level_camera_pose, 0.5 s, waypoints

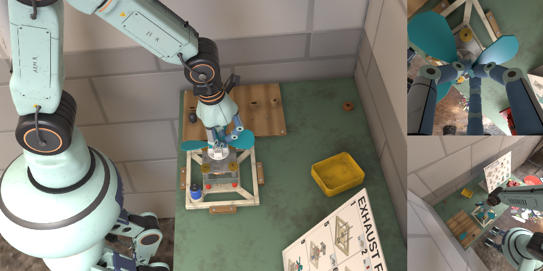R -37 875 717, 13 99 -1, 46 -6 -88, 5, tips 0 -15 146, 4 4 142, -10 6 146. Base. Camera 1035, -8 77 64, 99 10 0
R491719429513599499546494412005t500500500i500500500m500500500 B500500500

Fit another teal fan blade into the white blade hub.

R491722429512599500547494412000t499519489i496497498m519478482
